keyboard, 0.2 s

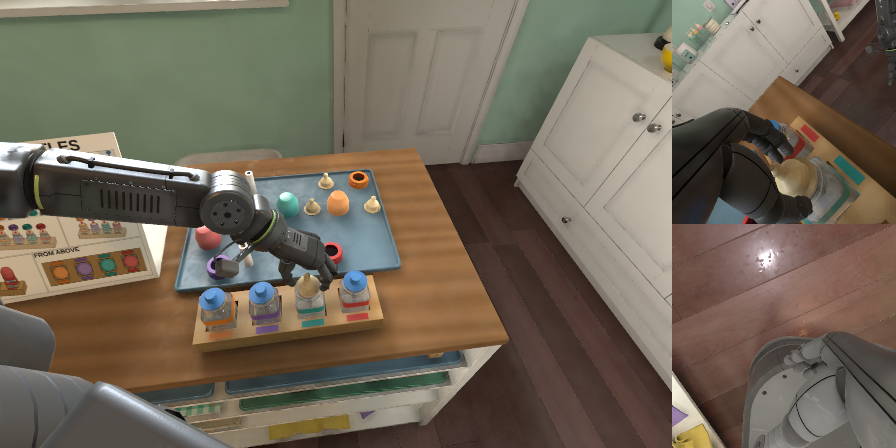R 273 963 -50, -46 56 69, 22 83 -52, 81, tips 13 -10 103, 18 89 104, 3 90 105, -11 90 102, -24 88 86. L -48 485 302, 1 100 0, -100 1 3, 41, tips 13 -13 105, 20 -66 105, 5 -66 105, -9 -34 54, -19 -34 48. Base. Head 22 48. Camera 1365, 0 74 67, 100 0 0

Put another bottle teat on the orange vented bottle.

L> r21 w1 q2 ring 0 0 1
